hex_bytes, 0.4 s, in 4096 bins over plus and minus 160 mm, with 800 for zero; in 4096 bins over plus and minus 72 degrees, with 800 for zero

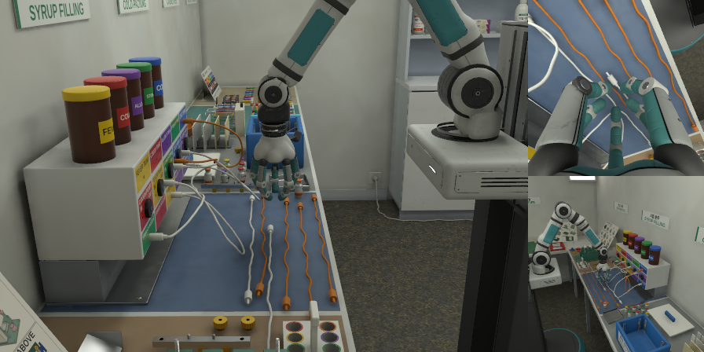R 19 466 1224, 1 100 4, -2 4 -100, 33, tips 0 -25 147, 23 -8 146, 15 20 147, -15 20 146, -24 -7 146. Base. Camera 1375, -1 33 94, 100 2 0

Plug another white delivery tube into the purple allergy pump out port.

76781EAF98007F2801CA4800800800800800800800800800800800800800800800800800800
